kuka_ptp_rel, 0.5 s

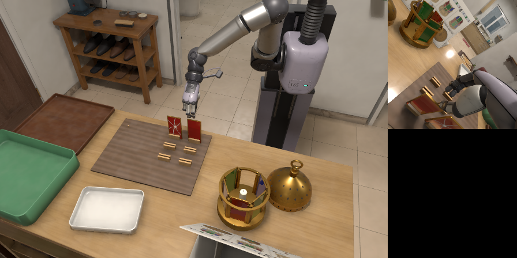R joints 156 -4 -63 123 80 -50 -103, 361 -411 168, 4 -1 -100, 99 -17 4, 18, tips 13 24 104, 19 55 105, 5 54 105, -8 34 55. Torso joints 713. Base. Camera 1156 -276 893, -70 -12 -71, -14 99 -3

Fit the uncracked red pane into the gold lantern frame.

PTP_REL {A1 -2.03, A2 0.10, A3 -0.57, A4 2.06, A5 3.31, A6 -1.44, A7 -5.30}
GRIP(18.0)
